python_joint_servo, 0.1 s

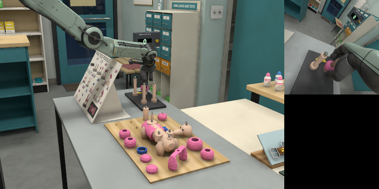R joints -17 43 37 35 -62 -68, 703 314 840, 0 1 -100, 28 96 1, 35, tips 20 28 148, 31 82 150, 8 82 149, -14 51 68. Torso joints 718. Camera 206 -1209 1327, 29 90 -32, 95 -30 0
arm.servo_j([-0.303, 0.758, 0.644, 0.608, -1.089, -1.193])
arm.gripper.move(0.035)
arm.move_thumb(0.020, 0.028, 0.148)
arm.move_index(0.031, 0.082, 0.150)
arm.move_middle(0.008, 0.082, 0.149)
arm.move_ring(-0.014, 0.051, 0.068)
torso.move(0.718)

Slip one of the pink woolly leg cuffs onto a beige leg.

arm.servo_j([-0.303, 0.764, 0.617, 0.614, -1.070, -1.207])
arm.gripper.move(0.021)
arm.move_thumb(0.021, 0.045, 0.145)
arm.move_index(0.030, 0.074, 0.148)
arm.move_middle(0.008, 0.074, 0.147)
